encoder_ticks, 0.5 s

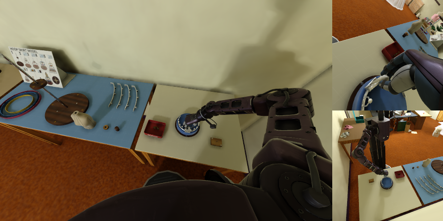R joints 74 55 -125 90 -43 26 89, 399 -207 112, 0 -1 -100, 13 99 -1, 7, tips 13 29 104, 20 49 105, 6 49 105, -9 35 47, -18 35 43. Torso joints 794. Base. Head -10 56. Camera 121 -16 754, 55 -9 -83, -17 -99 0
2892,2673,631,3071,1560,2339,3066,7,13,29,104,20,49,105,6,49,105,-9,35,47,-18,35,43,794,0,0,2048,1935,2685

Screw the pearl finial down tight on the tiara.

2947,2662,461,3322,1953,1624,3267,0,13,43,99,19,43,104,5,42,103,-9,35,47,-18,34,43,795,0,0,2048,1935,2683
